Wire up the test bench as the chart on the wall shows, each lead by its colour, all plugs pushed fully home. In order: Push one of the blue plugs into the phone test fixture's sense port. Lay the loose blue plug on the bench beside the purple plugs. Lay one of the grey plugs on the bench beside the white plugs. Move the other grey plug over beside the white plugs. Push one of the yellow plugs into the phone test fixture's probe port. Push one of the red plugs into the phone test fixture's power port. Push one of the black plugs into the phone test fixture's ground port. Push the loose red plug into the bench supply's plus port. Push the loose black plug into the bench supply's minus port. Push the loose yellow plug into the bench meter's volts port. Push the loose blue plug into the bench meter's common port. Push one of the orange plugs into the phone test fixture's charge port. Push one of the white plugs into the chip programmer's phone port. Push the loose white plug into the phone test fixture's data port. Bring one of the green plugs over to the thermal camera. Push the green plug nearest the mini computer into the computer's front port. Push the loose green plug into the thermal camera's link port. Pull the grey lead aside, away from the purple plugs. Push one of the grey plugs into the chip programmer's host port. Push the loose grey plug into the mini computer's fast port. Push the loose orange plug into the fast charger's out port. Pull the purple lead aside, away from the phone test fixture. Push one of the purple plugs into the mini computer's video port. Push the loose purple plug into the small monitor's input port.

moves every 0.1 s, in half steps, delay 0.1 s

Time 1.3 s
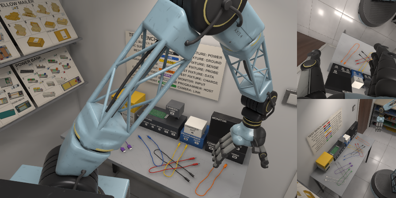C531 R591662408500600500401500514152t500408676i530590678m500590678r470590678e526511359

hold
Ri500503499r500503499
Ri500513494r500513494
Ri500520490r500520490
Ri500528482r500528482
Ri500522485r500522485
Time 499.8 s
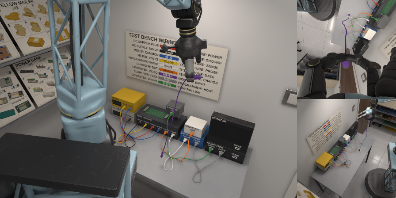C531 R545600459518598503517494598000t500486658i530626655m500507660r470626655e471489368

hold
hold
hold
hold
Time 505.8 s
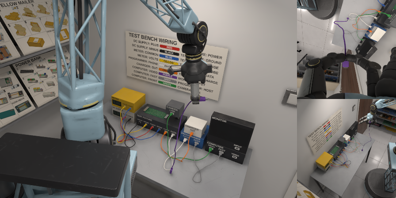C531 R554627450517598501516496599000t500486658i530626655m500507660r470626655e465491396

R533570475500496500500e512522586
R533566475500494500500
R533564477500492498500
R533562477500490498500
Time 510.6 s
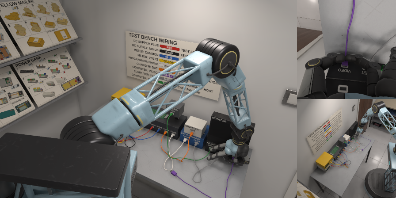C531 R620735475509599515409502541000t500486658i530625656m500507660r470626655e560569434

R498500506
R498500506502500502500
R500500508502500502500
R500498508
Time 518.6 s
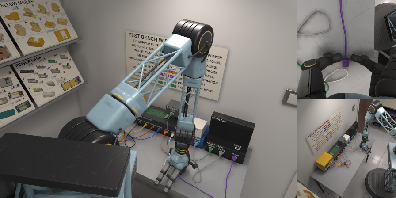C531 R542743456496600497429495430022t500477657i530625656m500522660r470625657e541558451

R498508498
hold
Rt500499502
hold
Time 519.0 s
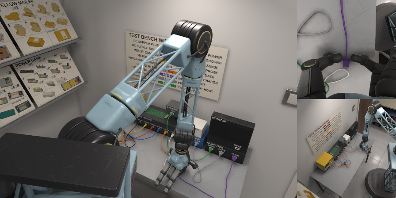C531 R542743456497600497429495430022t500477656i530625656m500522660r470625657e540558451

Rt500499503
Rt500499501i500499501m500498499r500499501
Rt500499502i500500501m500500501r500501500
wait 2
R496504498t500502502m500497500r500499501
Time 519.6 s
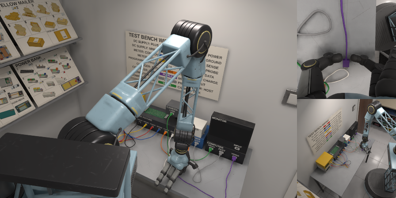C531 R542743456497600497429495430021t500477656i530625657m500521660r470624657e540558451

R496502498t500503501m500495500
Rt500504501
Rm500495500
Rt500503501m500495500
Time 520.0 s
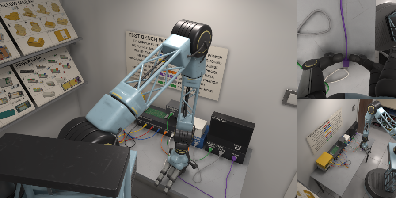C531 R542743456496600497429495430012t500480657i530625657m500516660r470624657e540558451

Rt500503501m500495500
Rt500503501m500495500
Rt500503501m500495500
Rt500503501m500495500
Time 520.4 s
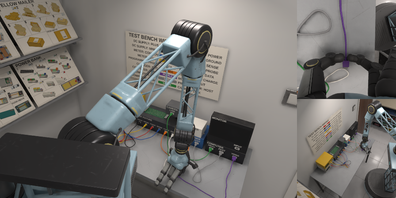C531 R542743456496600497429495430004t500483657i530625657m500510660r470624657e540558451

Rt500504501
hold
Rt500499500
Rt500501499i500498502m500496498r500499501
R496502496t500502499i500494505m500494497r500496503
R496496498500498500500i500493506r500494505
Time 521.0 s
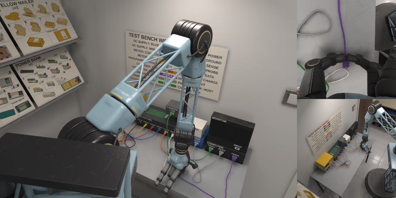C531 R542743456496600497429495430000t500485657i530624658m500508660r470624658e540558451

R498486498i500494505r500494505
R500476500500500500500i500493505r500492506
R500468500i500493505r500492506
R500466500i500494504m500496498
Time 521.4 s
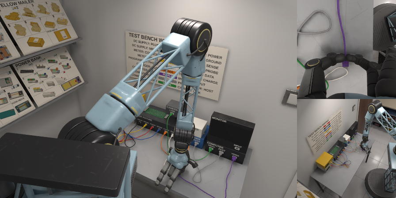C531 R542739456497600497429495430000t500485658i530614666m500507660r470614666e539554449

R500468500i500494504r500495503
R500474500i500495503
R498482498r500497502
R500490500r500498501
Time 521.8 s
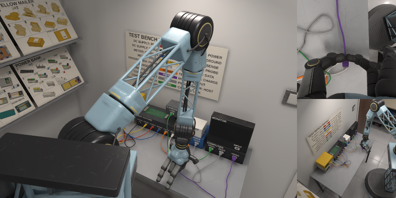C531 R541734456496600497429495430000t500485658i530608669m500507660r470609669e539549446

hold
hold
R500500500
hold
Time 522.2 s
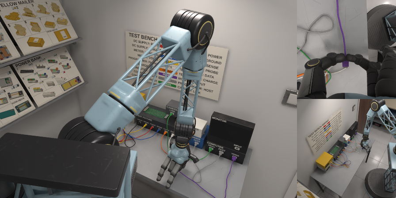C531 R541733456496600497429495430000t500485658i530608669m500507660r470608669e539548445

hold
Rm500495497
Ri500501499r500501499
Rr500502499
Ri500502499
Rr500502499
hold
Ri500507495r500508494
Ri500511492r500511492
Ri500511491r500511491
Ri500510491r500509493
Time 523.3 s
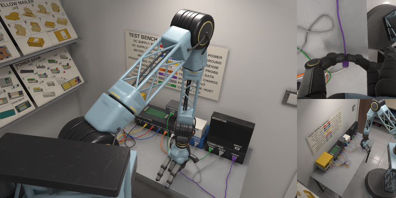C531 R541733456496600496429495430000t500485658i530619662m500507660r470619661e539548445

Ri500508494r500506495
Ri500503497
Ri500501500r500502498
hold
